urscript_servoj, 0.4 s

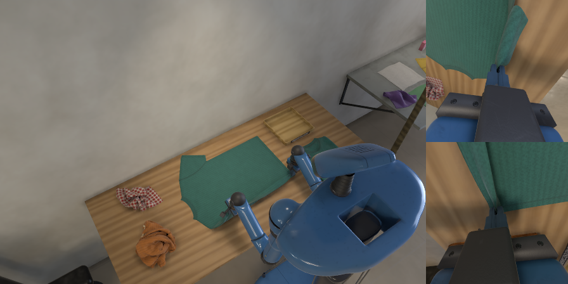R joints 8 12 97 0 -109 -97, 502 -272 849, 0 0 -100, 100 0 0, 4. L joints 3 -1 128 1 -111 -92, 452 231 936, 29 0 -96, -96 0 -29, 4. Torso joints 686. Base. Camera -378 795 2741, 56 -32 -77, -53 -85 -3
servoj([0.1321, 0.2119, 1.6955, 0.0002, -1.9045, -1.6981]) # right
rq_move(245) # right
servoj([0.0470, -0.0100, 2.2323, 0.0113, -1.9329, -1.6120]) # left
rq_move(244) # left
set_torso([0.686])
set_base([0.000, 0.000, 0.0000])

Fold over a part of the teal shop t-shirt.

servoj([0.1264, 0.2609, 1.6469, 0.0002, -1.9044, -1.6927]) # right
rq_move(252) # right
servoj([0.0426, 0.1426, 2.0842, 0.0159, -1.8859, -1.6051]) # left
rq_move(241) # left
set_base([0.000, 0.000, 0.0001])
